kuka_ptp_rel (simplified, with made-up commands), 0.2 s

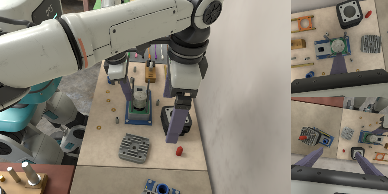R joints 129 42 -117 82 -63 95 -145, 500 -280 256, 0 0 -100, 0 100 0, 128. L joints 124 -7 -119 102 -75 57 -80, 393 -65 86, 25 0 -97, 1 -100 0, 0. Torso joints 278. Base. Camera 417 -621 644, 4 71 -70, 100 2 8

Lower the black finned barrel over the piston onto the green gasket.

L: PTP_REL {A1 -0.30, A2 -0.02, A3 -0.01, A4 -0.61, A5 0.20, A6 0.16, A7 -0.54}
